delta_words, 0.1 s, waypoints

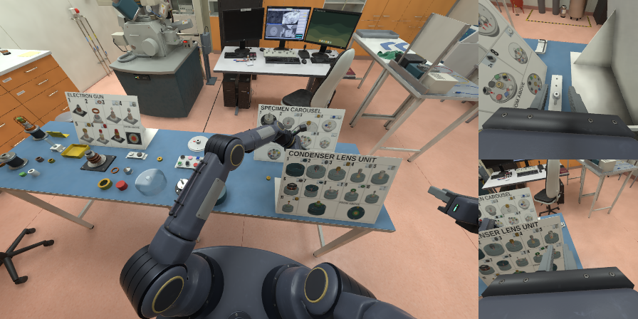R 536 396 212, 23 57 79, 96 0 -28, 18. L 325 598 518, 79 60 -9, -12 0 -99, 40. Base. Camera 729, 0 77 64, 100 0 0

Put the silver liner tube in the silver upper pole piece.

R left 2 tipaway 0 L right 0 B500500500
